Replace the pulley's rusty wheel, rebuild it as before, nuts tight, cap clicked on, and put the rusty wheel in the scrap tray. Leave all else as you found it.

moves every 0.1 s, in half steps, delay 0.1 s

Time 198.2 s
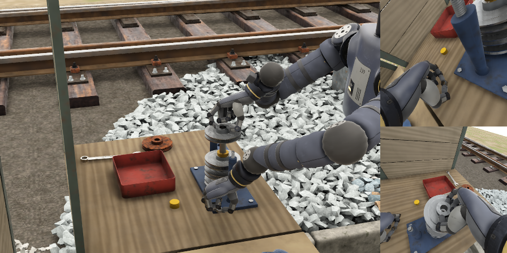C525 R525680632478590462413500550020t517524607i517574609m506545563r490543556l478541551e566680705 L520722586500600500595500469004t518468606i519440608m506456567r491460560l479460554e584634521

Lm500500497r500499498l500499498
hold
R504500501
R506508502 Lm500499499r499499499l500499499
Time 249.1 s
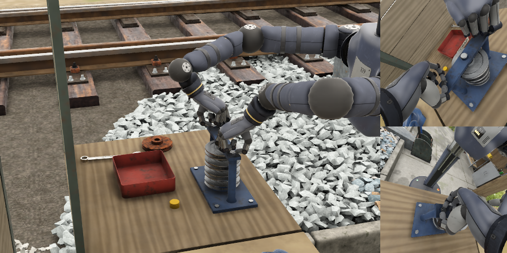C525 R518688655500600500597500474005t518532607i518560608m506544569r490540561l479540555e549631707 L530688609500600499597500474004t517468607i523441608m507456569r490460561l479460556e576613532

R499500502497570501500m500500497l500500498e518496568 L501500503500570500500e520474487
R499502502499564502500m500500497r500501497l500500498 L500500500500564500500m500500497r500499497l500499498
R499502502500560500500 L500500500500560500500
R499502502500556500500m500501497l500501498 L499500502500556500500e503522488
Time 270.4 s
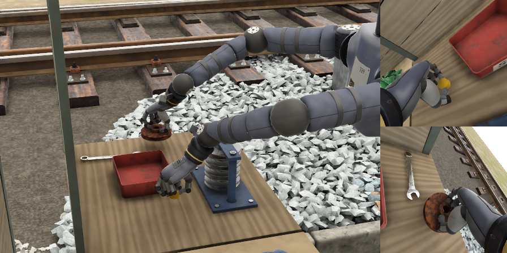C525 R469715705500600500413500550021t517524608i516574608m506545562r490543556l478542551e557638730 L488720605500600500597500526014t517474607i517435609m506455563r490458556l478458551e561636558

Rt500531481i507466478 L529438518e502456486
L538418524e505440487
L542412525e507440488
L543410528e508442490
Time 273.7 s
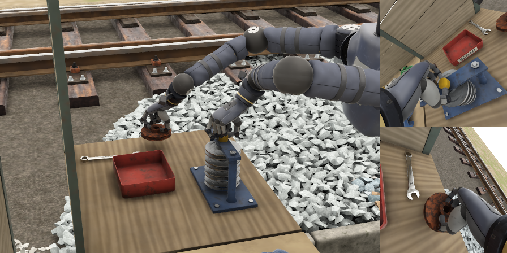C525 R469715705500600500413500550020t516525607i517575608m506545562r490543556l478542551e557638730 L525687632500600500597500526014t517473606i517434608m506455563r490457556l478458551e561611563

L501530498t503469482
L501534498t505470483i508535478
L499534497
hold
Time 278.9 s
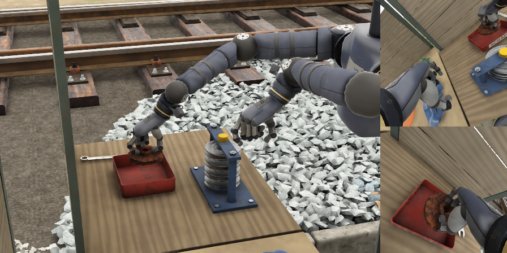C525 R465707646500600500404500473020t516525607i516575608m506545562r490543556l478542551e545638707 L542666586500600500597500526039t515490615i515416617m506457574r490460566l479461559e591604516

hold
hold
hold
R505512498500498500500
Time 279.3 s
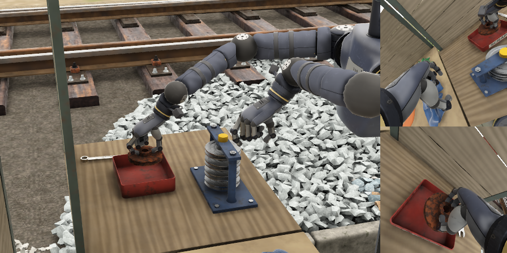C525 R464707646500600500404500473020t516525607i516575608m506545562r490543556l478542551e545638707 L542667586500600500597500526039t515490615i515416617m506457574r490460566l479461559e591604516

R504534495
R504548495500498500500
R503546497
R503544499
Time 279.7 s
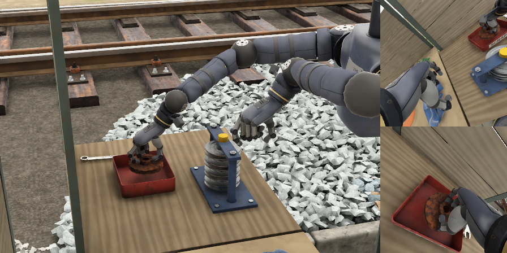C525 R465718646500600500404500471020t516525607i516575608m506545562r490543556l478542551e545644705 L542667586500600500597500526039t515490615i515416617m506457574r490460566l479461559e591604516

R502538501
R503526499
R503512499
R500500500
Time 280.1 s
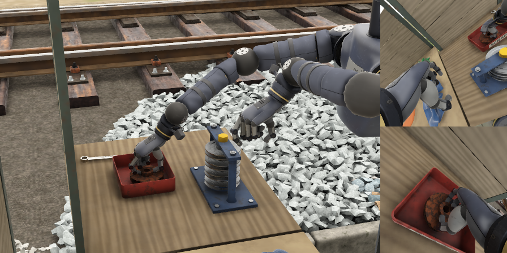C525 R465725646500600500404500471020t516525607i516575608m506545562r490543556l478542551e546649702 L542667586500600500597500526039t515490615i515416617m506457574r490460566l479461559e591604516

R502496501
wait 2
R502494501
hold
R502500501t502524487i505471486
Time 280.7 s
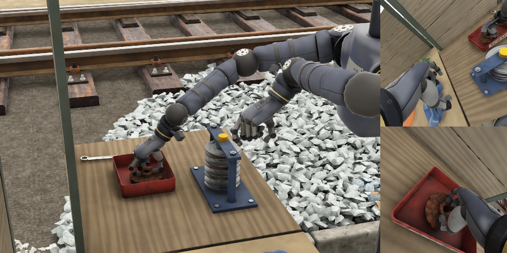C525 R465726646500600500404500471020t516525607i516575608m506545562r490543556l478542551e546650702 L542666586500600500597500526039t515490615i515416617m506457574r490460566l479461559e591604516

Rt500509497i501489497
R503498499t500499500i499501500
R503498499t499498500i498503500
R502492501t500497500i499504500
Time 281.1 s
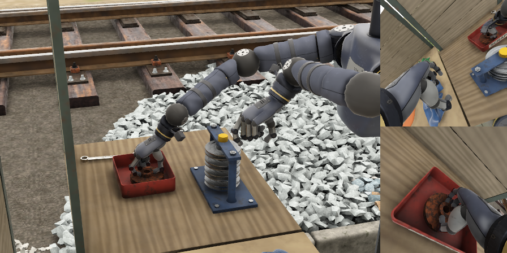C525 R465726645500600500404500471023t516523607i516576608m506545562r490543556l478542551e546650702 L542666586500600500597500526039t515490615i515416617m506457574r490460566l479461559e591604516

R501470503t499496500i499504503e494474509
R501444503t498488508i499508512m500499505r500498503l501498503
R509422506t499489507i499506508m500498507r500497504l501497504
R519414512m500499508r500499505l500499504
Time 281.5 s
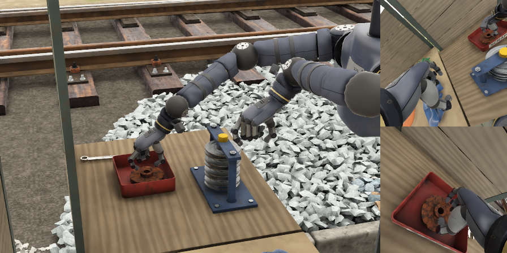C525 R466715646500600500404499471036t514513613i515585618m506544567r490541559l478540553e545642706 L542666586500600500597500526039t515490615i515416617m506457574r490460566l479461559e591604516

R534414529t500496502m500500506r500499503l500499502
R550418542t500498501m500500505l500500502e517442580
R560420550r500500502e527440584
R565424552r500500502l501500502
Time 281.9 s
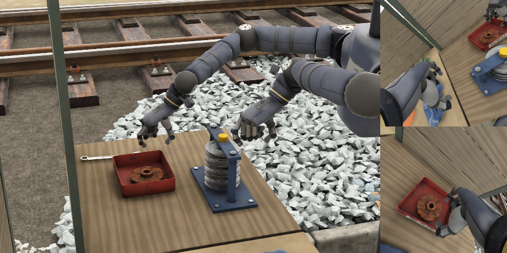C525 R474698653499600500404499472040t515509615i515585617m506543573r490540562l478540556e547633718 L542667586500600500597500526039t515490615i515416617m506457574r490460566l479461559e591604516

R567428553r500500502
R567428553r500500502l500500502
R565426554r500500502l500500502
R563428553r500500502e550462563
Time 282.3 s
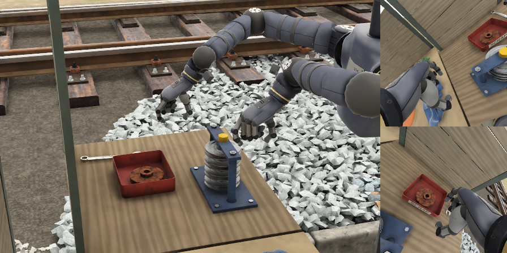C525 R490680666499600499404499472040t515509615i515585617m506543574r490540565l478540558e558622740 L542666586500600500597500526039t515490615i515416617m506457574r490460566l479461559e591604516

R562432551
R556440544
R536462528
R514484512
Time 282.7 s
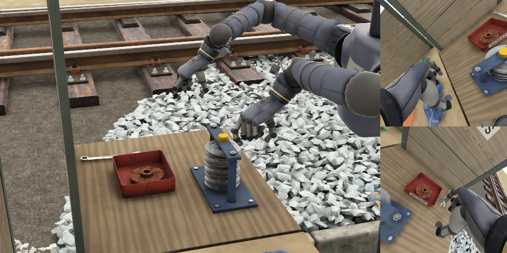C525 R500668675499600499404499472040t515509615i515585617m506543574r490540566l478540559e567617750 L543666586500600500597500526039t515490615i515416617m506457574r490460566l479461559e591604516

R501494503
hold
R500500500
hold
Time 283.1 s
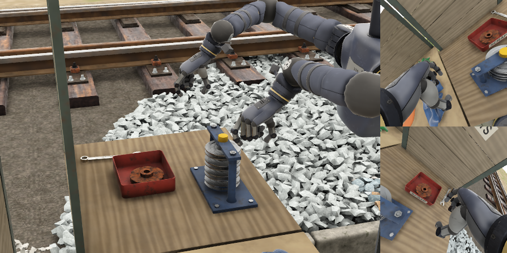C525 R501667675500600500404500471040t515509615i515585617m506543574r490540566l478540559e568616751 L542666586500600500597500526039t515490615i515416617m506457574r490460566l479461559e591604516

hold
hold
R498502499
hold
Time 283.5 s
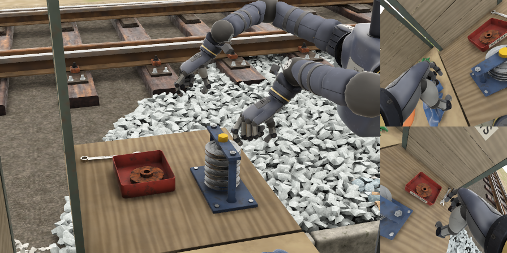C525 R501667675500600500404500471040t515509615i515585617m506543574r490540566l478540559e568616751 L542666586500600500597500526039t515490615i515416617m506457574r490460566l479461559e591604516

R500502500
hold
hold
hold
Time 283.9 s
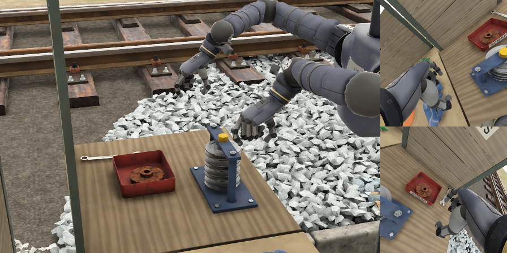C525 R501667676500600500404500471040t515509615i515585617m506543574r490540566l478540559e568617751 L542666586500600500597500526039t515490615i515416617m506457574r490460566l479461559e591604516

hold
hold
hold
hold
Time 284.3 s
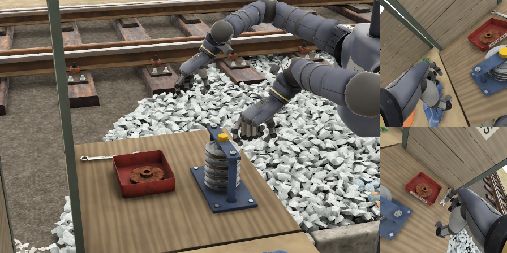C525 R501667675500600500404500471040t515509615i515585617m506543574r490540566l478540559e568617751 L542666586500600500597500526039t515490615i515416617m506457574r490460566l479461559e591604516

hold
hold
hold
hold
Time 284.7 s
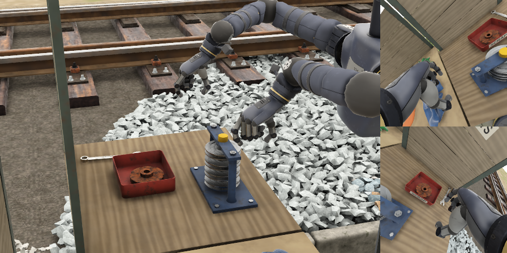C525 R501667675500600500404500471040t515509615i515585617m506543574r490540566l478540559e568617751 L542666586500600500597500526039t515490615i515416617m506457574r490460566l479461559e591604516

done
